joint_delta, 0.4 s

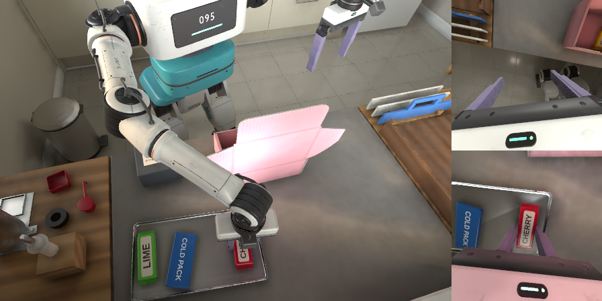R joints 93 16 -109 43 -74 80 -128, 630 -200 776, 0 0 -100, 46 89 0, 45. L joints -17 123 33 119 123 -85 42, 354 308 966, 0 0 -100, 0 -100 0, 128. Torso joints 248. Base. Camera 752 -345 1473, -46 32 -83, 55 83 2

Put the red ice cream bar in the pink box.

R534502511504506538501497 B500500500
